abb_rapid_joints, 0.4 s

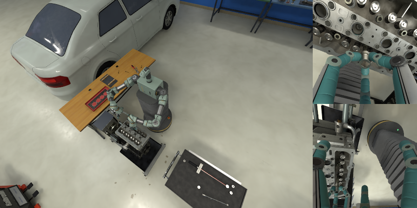R joints 77 34 -66 102 143 -137 -46, 468 -153 1024, -13 8 -99, -96 24 14, 142, tips 0 -82 147, 71 41 147, -71 41 147. L joints 80 24 -84 100 108 -111 -103, 529 76 962, 17 0 -99, 82 -55 14, 18, tips 0 18 146, 15 -8 145, -15 -8 145. Torso joints 413. Base. Camera 743 726 2515, -36 -34 -87, -57 82 -9
T_ROB_R: MoveAbsJ [76.7,33.9,-65.7,102.5,142.7,-136.7,-46.5], vmax, fine, tool0;
T_ROB_R: g_MoveTo 142.1;
T_ROB_R: Set_thumb [0.0,-82.2,146.7];
T_ROB_R: Set_index [71.0,40.7,146.9];
T_ROB_R: Set_middle [-71.4,40.7,146.9];
T_ROB_L: MoveAbsJ [80.4,23.7,-83.6,99.5,108.1,-111.4,-102.7], vmax, fine, tool0;
T_ROB_L: g_MoveTo 18.1;
T_ROB_L: Set_thumb [0.0,17.6,145.9];
T_ROB_L: Set_index [14.7,-8.3,145.5];
T_ROB_L: Set_middle [-14.9,-7.6,144.8];
Set_torso [412.9];
Set_base [0.0,0.0,0.0];

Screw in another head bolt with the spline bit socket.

T_ROB_R: Set_index [70.5,40.6,146.9];
T_ROB_R: Set_middle [-71.7,41.1,146.2];
T_ROB_L: MoveAbsJ [76.9,23.3,-78.4,99.6,108.6,-117.3,-142.6], vmax, fine, tool0;
T_ROB_L: g_MoveTo 3.4;
T_ROB_L: Set_thumb [0.0,6.9,140.9];
T_ROB_L: Set_index [4.7,-0.8,139.6];
T_ROB_L: Set_middle [-1.9,-1.8,137.8];
Set_base [0.2,0.2,0.0];
